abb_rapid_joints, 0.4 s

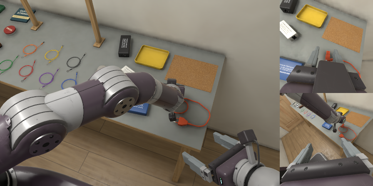R joints 41 28 28 126 83 53 4, 345 -203 267, 43 68 -60, 80 -59 -9, 94. L joints -32 86 7 53 89 -31 -53, 631 -39 72, 68 17 -71, 23 -97 -1, 48. Torso joints 829. Camera 103 -152 845, 50 24 -84, 37 -93 -4
T_ROB_R: MoveAbsJ [41.1,27.9,27.9,126.5,82.9,53.0,3.5], vmax, fine, tool0;
T_ROB_R: g_MoveTo 94.0;
T_ROB_L: MoveAbsJ [-32.4,86.4,6.8,53.0,89.2,-30.6,-53.1], vmax, fine, tool0;
T_ROB_L: g_MoveTo 47.6;
Set_torso [828.7];

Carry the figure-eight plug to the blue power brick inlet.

T_ROB_L: MoveAbsJ [-33.5,97.1,0.4,44.2,97.9,-31.9,-61.8], vmax, fine, tool0;
T_ROB_L: g_MoveTo 37.3;
